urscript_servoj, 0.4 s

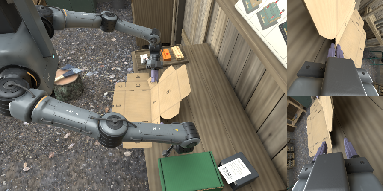R joints 71 24 -90 29 -78 50 27, 578 -198 83, -14 78 -61, 87 -21 -46, 57. L joints 68 26 -92 39 -65 50 40, 570 168 52, -14 -79 -59, -85 -21 48, 7. Torso joints 490. Base. Camera 434 -738 989, 4 65 -76, 99 -12 -5
servoj([1.2442, 0.4186, -1.5673, 0.5063, -1.3597, 0.8796, 0.4727]) # right
rq_move(102) # right
servoj([1.1922, 0.4591, -1.6067, 0.6778, -1.1296, 0.8793, 0.6956]) # left
rq_move(236) # left
set_torso([0.490])
set_base([0.000, 0.000, 0.0000])

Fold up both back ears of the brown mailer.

servoj([1.1347, 0.5316, -1.3907, 0.7368, -1.3455, 0.7597, 0.7615]) # right
servoj([1.1909, 0.4677, -1.5975, 0.6976, -1.1291, 0.8439, 0.6924]) # left
rq_move(254) # left
set_torso([0.489])
